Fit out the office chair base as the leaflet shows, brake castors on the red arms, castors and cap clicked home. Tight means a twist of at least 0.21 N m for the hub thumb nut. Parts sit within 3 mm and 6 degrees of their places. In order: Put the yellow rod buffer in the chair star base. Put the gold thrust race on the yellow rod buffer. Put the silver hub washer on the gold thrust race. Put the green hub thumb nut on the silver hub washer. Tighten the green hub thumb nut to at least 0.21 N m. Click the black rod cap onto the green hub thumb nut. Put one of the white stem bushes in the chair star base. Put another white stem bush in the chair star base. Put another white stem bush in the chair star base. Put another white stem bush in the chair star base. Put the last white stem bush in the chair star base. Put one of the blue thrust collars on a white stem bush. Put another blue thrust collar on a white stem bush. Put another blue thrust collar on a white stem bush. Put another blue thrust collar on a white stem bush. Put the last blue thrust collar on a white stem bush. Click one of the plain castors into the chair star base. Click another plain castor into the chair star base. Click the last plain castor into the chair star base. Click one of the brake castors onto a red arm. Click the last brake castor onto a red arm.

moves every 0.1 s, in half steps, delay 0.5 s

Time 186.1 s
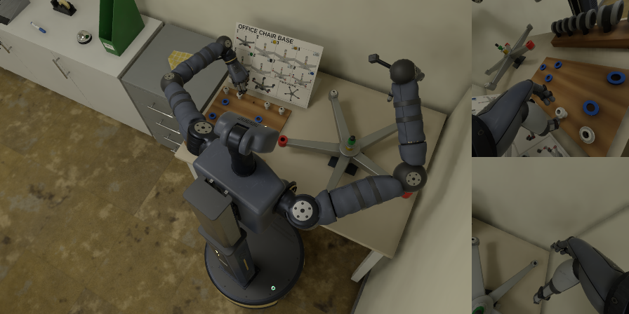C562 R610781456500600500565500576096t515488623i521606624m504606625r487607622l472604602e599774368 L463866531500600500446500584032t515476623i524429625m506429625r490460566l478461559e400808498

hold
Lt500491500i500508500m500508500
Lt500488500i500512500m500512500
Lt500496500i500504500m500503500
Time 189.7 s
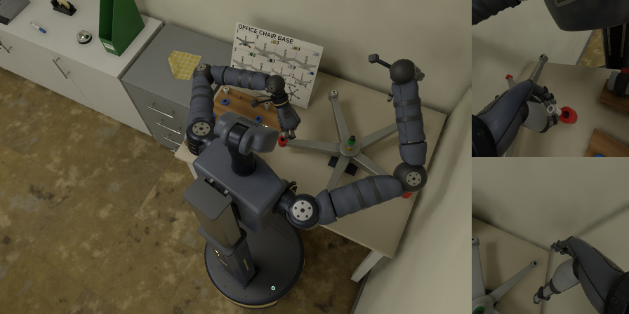C562 R610781456500600500565500576096t515488623i521606624m504606625r487607622l472604602e599774368 L513843453500600500455500589019t515470624i524437625m506435625r490457556l478458550e433807506

L496518501
L500512500
L500508500
hold
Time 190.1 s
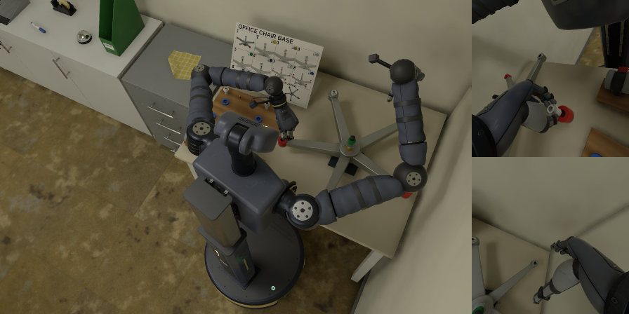C562 R610781456500600500565500576096t515488623i521606624m504606625r487607622l472604602e599774368 L510846454500600500455500589019t515470624i524437625m506435625r490457556l478458550e430808506

hold
hold
L500508500
L500516500
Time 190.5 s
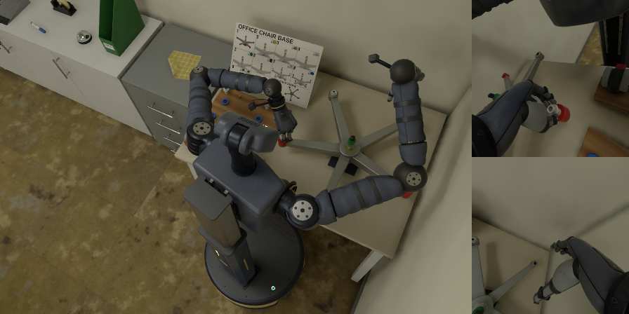C562 R610781456500600500565500576096t515488623i521606624m504606625r487607622l472604602e599774368 L510849454500600500455500589019t515470624i524437625m506435625r490457556l478458550e429809506

L500520500
L500516500
hold
hold
hold
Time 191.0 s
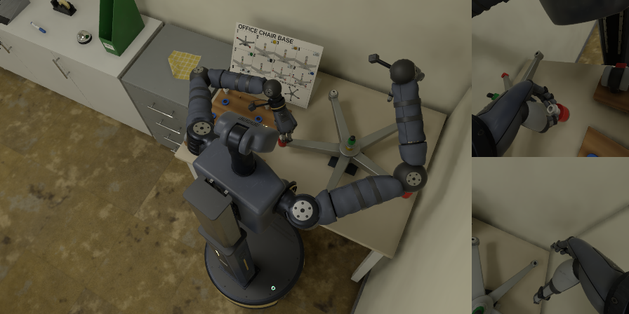C562 R610781456500600500565500576096t515488623i521606624m504606625r487607622l472604602e599774368 L510851454500600500455500589019t515470624i524437625m506435625r490457556l478458550e429810506

hold
Rr500499500
Ri501500500m501500500r500480501l501492504
Ri502500500m502500500r501448487l503463506
Rr502437457l507439486
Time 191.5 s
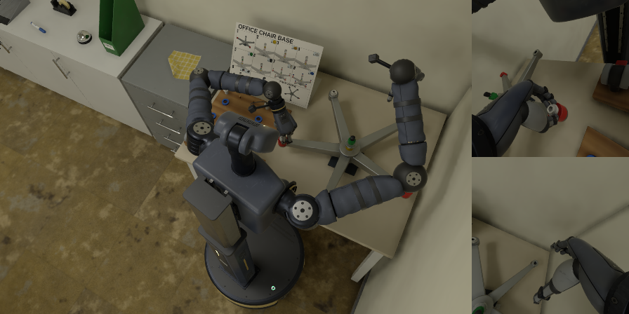C562 R610781456500600500565500576096t515488623i521606624m504606625r487607622l472604602e599774368 L510852454500600500455500589019t515470624i524437625m506435625r490457556l478458550e429811505

Ri502500500r502457447l506445457
Rr502485460l504473453
Rr501498486l501496471
Rr500500498l500501493
R498500500t500504501i500493501m500496500r500500497l501500497 Lt501488497i499506498m500506498
R491494506500498500500t500512501i500485501m500488500l500500498 Lt500496499i500502499m500502499
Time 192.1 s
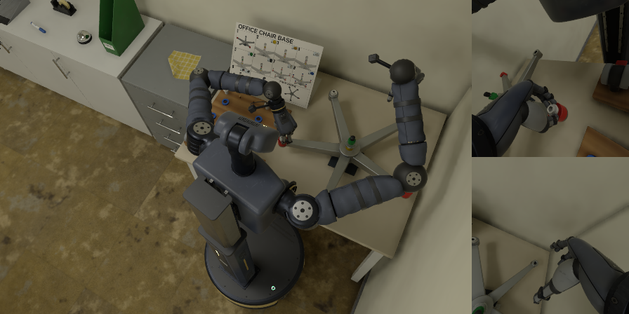C562 R610781456500600500565500576096t515488623i523605624m506606625r489545595l476552601e599774368 L510853454500600500455500589019t515470624i524437625m506435625r490457556l478458550e429811505

R476492512500494500500t500511501i500486501m500488500 Lt500501500i500499500m500499500
R452498525500490500500t500513500i500489500m500488500 Lt500502500i500497500m500498500
R425510536500488500500t500512500i500489500m500488500 Lt500502499i500496500m500496500
R407522545500484500500t500513500i500489500m500488500 L500492500t500503499i500495500m500495500
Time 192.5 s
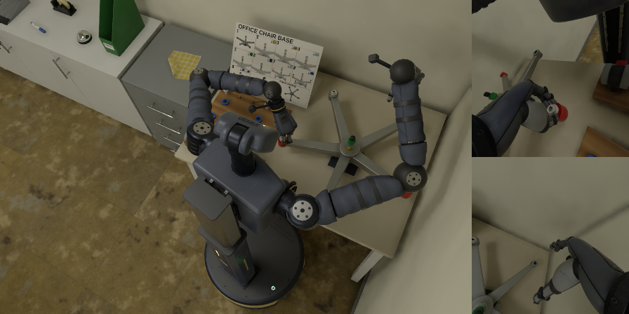C562 R610781456500600500565500576096t515488623i524605624m506606625r490539570l479539562e599774368 L510853454500600500455500589019t515470624i524437625m506435625r490457556l478458550e429811505

R395534551500482500500t500513500i500489500m501488500 L498478502t500505500i500494500m500493500r500502504l500502504
R392540554500480500500t500511500i500489500m501488500 L490462510500498500500m500496501l500501503
R391542552500480500500t500510500i500495500m500489500 L476452525500494500500t501503501m500499501r500502507l501502506
R391546552500480500500t500502500i500495500m500495500 L454462549500490500500r500500504l501501502
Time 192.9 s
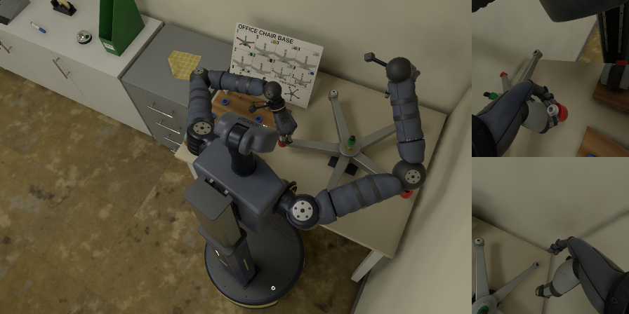C562 R603781459500600500561500579073t515502624i524588626m506592625r490540566l479539560e598773372 L510853454500600500455500589023t514473624i524435625m506433625r490457556l478458550e429811505

R391548552500480502500t500502500m500497500 L433478571500486500500m500501500r500500504l500500502e400476484
R391548552500480502500t500499500 L421494583500484500500r500500502l500500502e391476473
R393550552500482500500t500507499i500496499m500496499r500501498l500500499 L420502586500484500500r500500502e394480464
R397552549500482500500t500502500i500499500m500499500r500501500l501500500 L422508585500484500500r500500502
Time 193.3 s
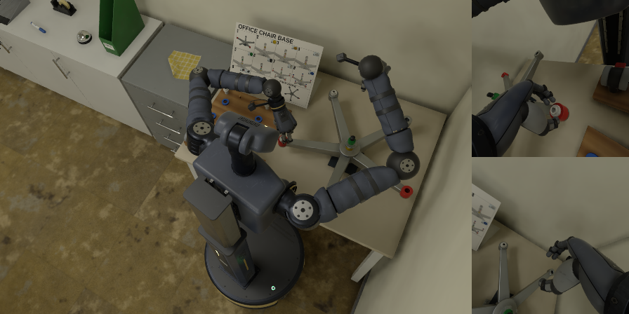C562 R581788470501600500550500586043t515517624i524574626m507576625r490540566l479539560e594775383 L508847456500600500454500589034t514477624i524429625m506427625r490459559l478459554e426808506

R397552549500480500500t500502500i500501500 L423514583500486502500l501500502
R397554549500480500500r500500501l500500501 L423524581500486502500r500501501
R397556551502480500500 L429534578500484500500r500501501
R399560551502480502500 L440544564500486500500
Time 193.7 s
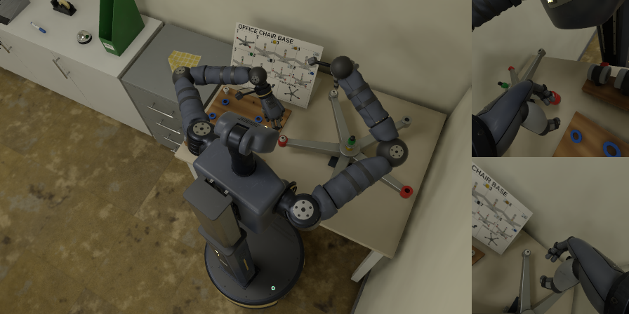C562 R558798482500600500537500593037t515520624i524571626m507572625r490540566l479539560e588779396 L494843471500600500445500584035t515478624i524428625m506428626r490459564l478460557e404804500

R403560546500482502500 L458548546500490502500
R414558540500484500500e449518542 L478540524500492502500
R429554533502484500500e457496530 L490528510
R455542522502488500500e471482517 L496514503502498500500
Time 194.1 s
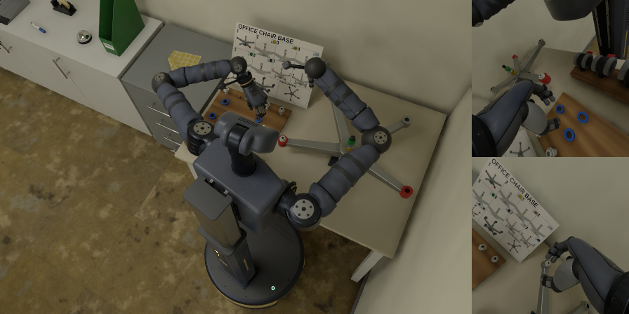C562 R536809492501600499523501597034t515522624i524571626m507571625r490540566l479539560e578782410 L478847488500600500436500577035t515478624i524428625m506428626r490459566l479460559e387801491

R478526512e485486507 L500504500
R492512503500498502500e493500505
R498504500
hold
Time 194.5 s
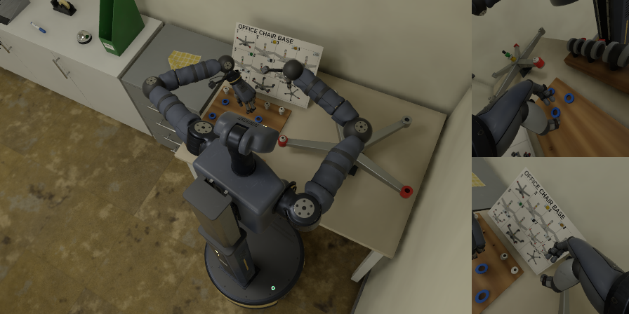C562 R516822502501600499510501599034t515522624i524571626m507571625r490540566l478539560e567785419 L470856497500600499431500572035t515478624i524428625m506428626r490460566l479460559e384800489

hold
R500512498
R500526498
R502552500
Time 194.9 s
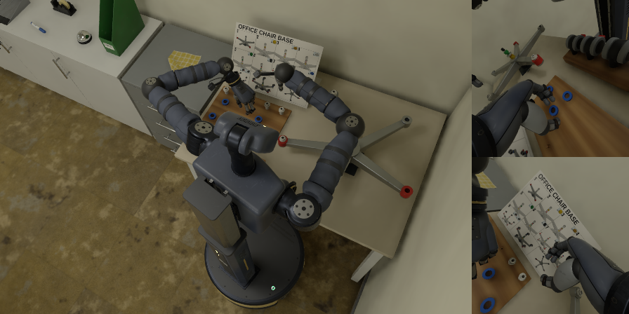C562 R511827505500600500506500600034t515522624i524571626m507571625r490540566l478539560e564784420 L470857497500600500430500572035t515478624i524428625m506428626r490460566l479460559e383800488

R502572502
R500592500
R500598500
R500596498e502572498
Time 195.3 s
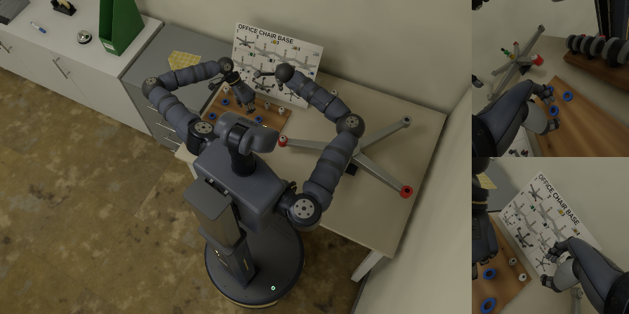C562 R511829505500600500506500600034t515522624i524571626m507571625r490540566l478539560e565786420 L470857497500600500430500572035t515478624i524428625m506428626r490460566l479460559e383800488

R500584498e499574496
R500562500e497550496
R500536500e494524501
R500516498
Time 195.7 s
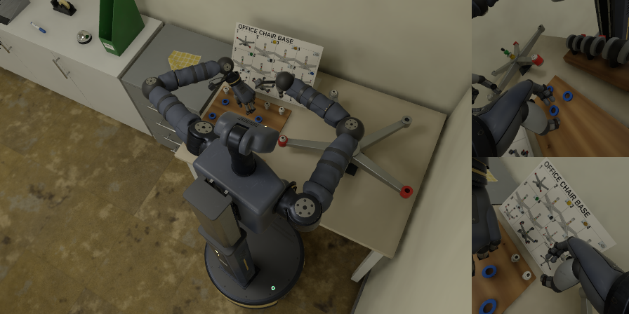C562 R511848505500600500506500600034t515522624i524571626m507571625r490540566l478539560e565795421 L470857497500600500430500572035t515478624i524428625m506428626r490460566l479460559e384800488

hold
hold
hold
hold
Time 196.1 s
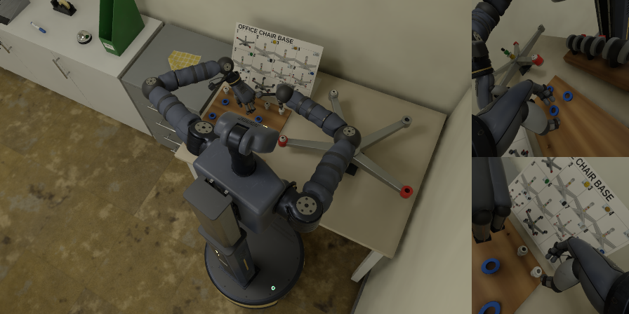C562 R511861505500600500506500600034t515522624i524571626m507571625r490540566l478539560e564806421 L470857497500600500430500572035t515478624i524428625m506428626r490460566l479460559e383800488

R500510500
R502524500e496528499
R502540500e497548492
R502546500e495544493
R502540498
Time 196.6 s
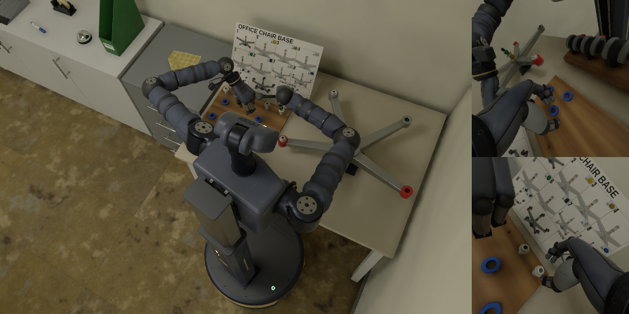C562 R511862505500600500506500600034t515522624i524571626m507571625r490540566l478539560e564806420 L470857497500600500430500572035t515478624i524428625m506428626r490460566l479460559e384800488

R500528498
R500516500
hold
hold
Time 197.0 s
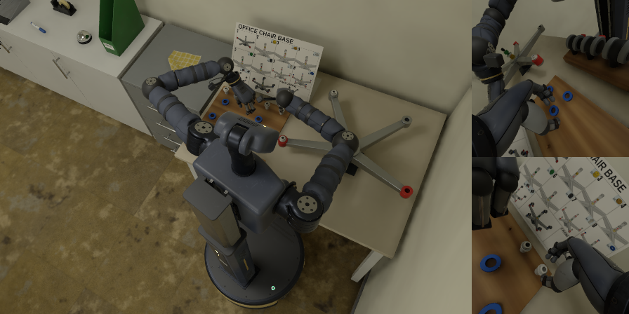C562 R512870505500600500506500600034t515522624i524571626m507571625r490540566l478539560e564814419 L470857497500600500430500572035t515478624i524428625m506428626r490460566l479460559e384800488

hold
Rt500508500i500491500m500491500
Rt500502500i500497500m500499500
Rt500508499i499496499m500496499r500500499l500500499
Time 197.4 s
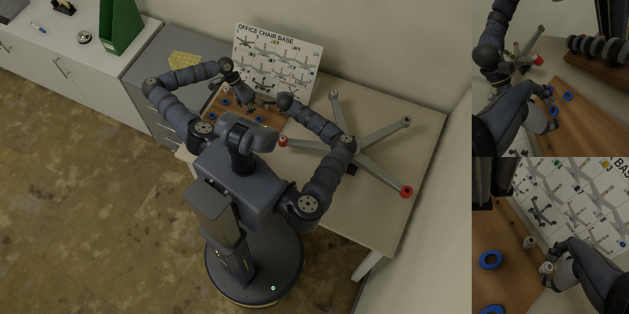C562 R512874505500600500506500600034t515522624i524571626m507571625r490540566l478539560e563816419 L470857497500600500430500572035t515478624i524428625m506428626r490460566l479460559e384800488

Rt500504500i500494500m500494500
Ri500495500m500495500r499500500
Rt500498500i500498500m500501500l501500500
Rt501508498m500498498r500500499
Rt501516495i499497498m499495497r500500497l501501498
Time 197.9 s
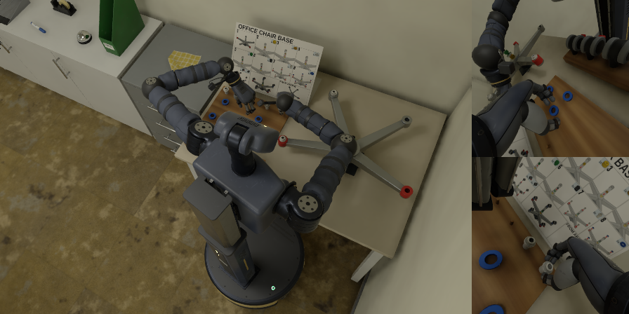C562 R512874505500600500506500600025t515527624i524567625m507567625r490540566l478539560e563816419 L470857497500600500430500572035t515478624i524428625m506428626r490460566l479460559e384800488

Rt501514496l501500497
Ri499494498m499493498r500500497
R500492500r500500497l501500498
R500482500l500500498
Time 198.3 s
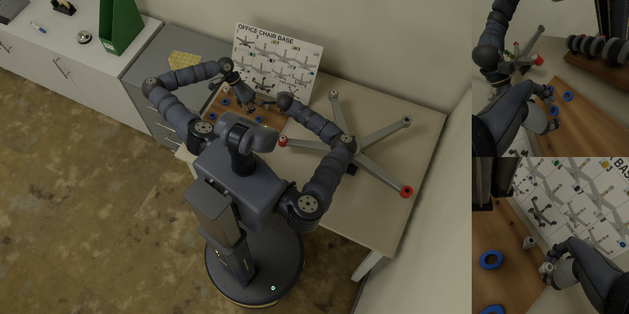C562 R512873505500600500506500600022t515527624i524564626m507566625r490540566l479539559e563816419 L470857497500600500430500572035t515478624i524428625m506428626r490460566l479460559e384800488

R502466500r500500497l500500498
R504452497t500511497l500500498
R517436495r500501497l500501498
R541422489
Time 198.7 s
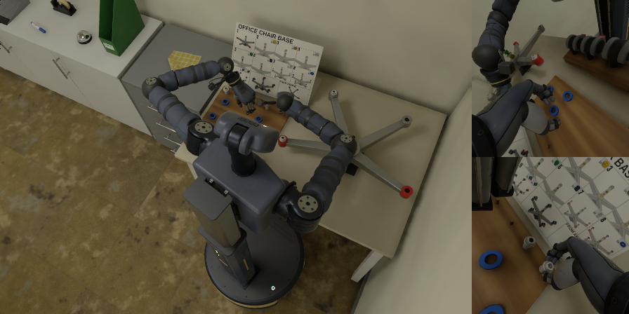C562 R512873505500600500506500600019t516530624i523564625m506565625r490540562l479539556e563815419 L470857497500600500430500572035t515478624i524428625m506428626r490460566l479460559e384800488

R570420483
R591430476r500501498l500501498
R605444471500502500500e567474445
R613454472500508500500t499511497e563482442
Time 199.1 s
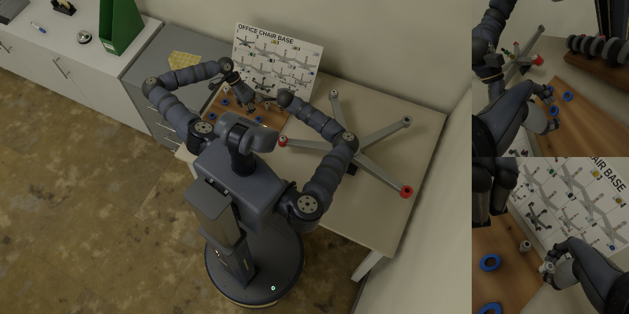C562 R514861504500600500506500600019t516530624i523564625m506565625r490540559l478540553e566810419 L470857497500600500430500572035t515478624i524428625m506428626r490460566l479460559e384800488

R615462471500516500500r500501499l500501499e555486441 Le500496502
R616466469498526500500
R618474469498534500500
R618480469500536500500
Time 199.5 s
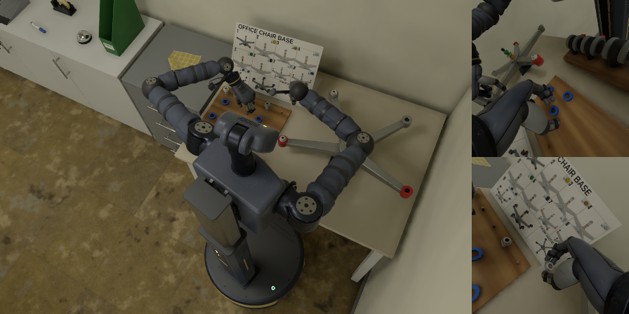C562 R531849499500600500507500600019t516530624i523564625m506565625r490541557l478541552e578802410 L470857497500600500430500572035t515478624i524428625m506428626r490460566l479460559e384801488

R619482471500536500500
R620484468500536498500
R620486468500536498500
R620490468500536500500
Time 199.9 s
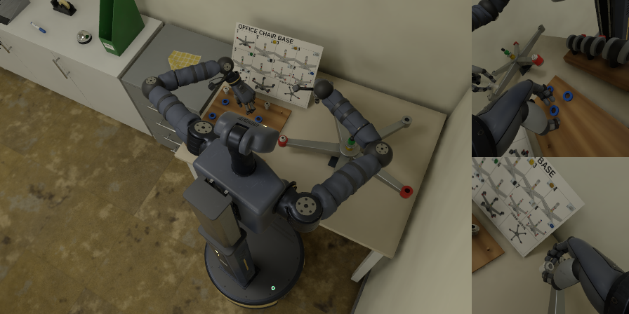C562 R556841493500600500524500597019t515530624i523564625m506565625r490542556l478542551e589799398 L470857497500600500430500572035t515478624i524428625m506428626r490460566l479460559e384800488

R620492468500536500500
R621494470500536500500
R621498470500528500500
R620502468500518498500
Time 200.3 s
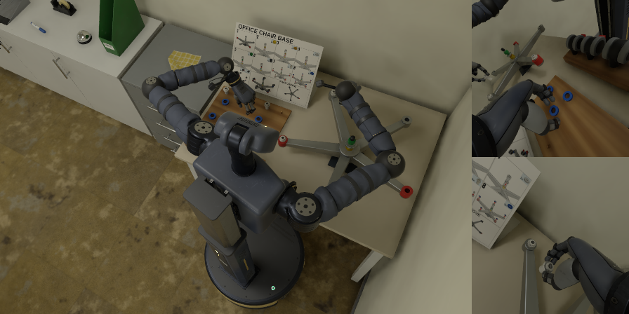C562 R581838486500600500549500587019t515530624i523564625m506565625r490542556l478542551e595796388 L470857497500600500430500572035t515478624i524428625m506428626r490460566l479460559e384800488

R620504468500508498500
R620508468t501513497i499494499m501492497r499501500
R612512470t501515496i499493498m500491496
R595520475t501517495i499492498m500490496
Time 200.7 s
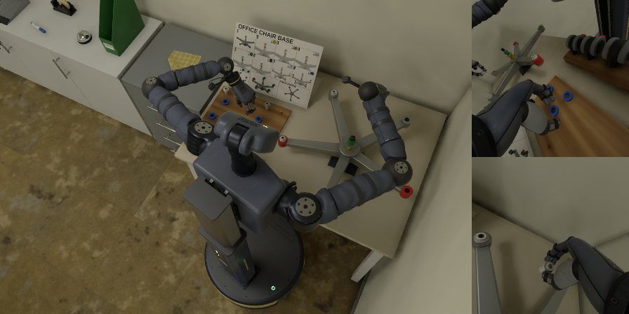C562 R607837479500600500569500573019t515530624i523564625m506565625r490542556l478542551e598796381 L470857497500600500430500572035t515478624i524428625m506428626r490460566l479460559e384800488

R572522481
R545520488
R521514494500502500500
Rt500511497i499496499m500493498
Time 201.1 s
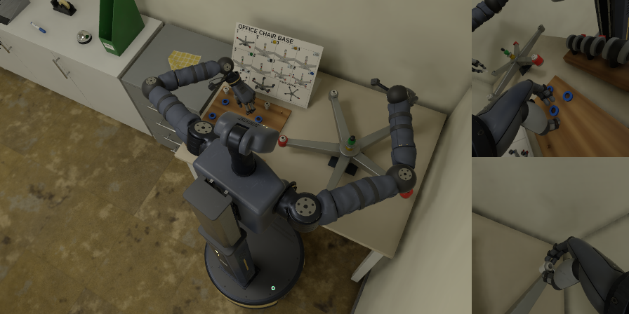C562 R632839472500600500571500570019t515530624i523563625m506565625r490543556l478542551e600797376 L470857497500600500430500572035t515478624i524428625m506428626r490460566l479460559e383800488

hold
hold
hold
R496504499
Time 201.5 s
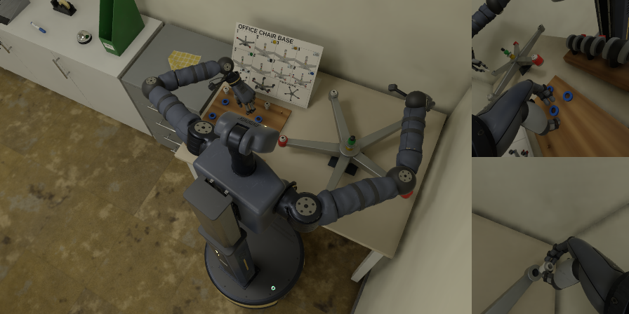C562 R643843469500600500571500570019t515530624i523563625m506565625r489543556l478542551e600799376 L470857497500600500430500572035t515478624i524428625m506428626r490460566l479460559e383800488

R490510500
R486518501
R486522499
R492520499
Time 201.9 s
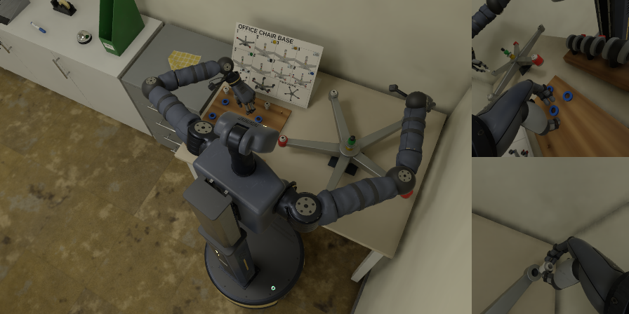C562 R643843469500600500572500570019t515530624i523563625m506565625r489543556l478542551e600799376 L470857497500600500430500572035t515478624i524428625m506428626r490460566l479460559e384800488

R498516500
R498512500
R498508500
R500504500
